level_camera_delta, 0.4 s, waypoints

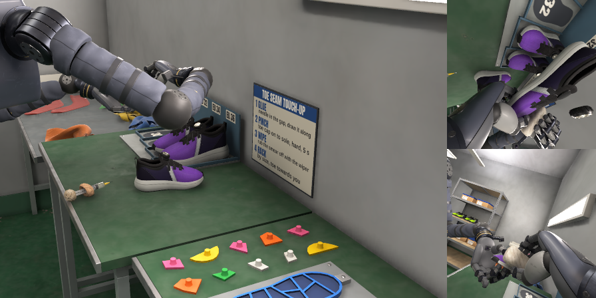R -242 363 1597, -67 63 39, -34 -73 59, 32, tips 18 23 124, 22 70 125, 5 69 125, -12 68 121, -27 65 109. L -277 394 1606, 92 -36 -14, -34 -93 14, 17, tips 15 -31 123, 21 -65 124, 5 -61 125, -12 -56 120, -28 -88 109. Base. Camera 1504, 0 34 94, 100 0 0

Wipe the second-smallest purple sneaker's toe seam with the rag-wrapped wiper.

R492500490500502499486t499527492i499484496m500491498r500497500l500500500 L500498498501500499485t498476490i499518493m499510495r500503498l500500500 B500500501
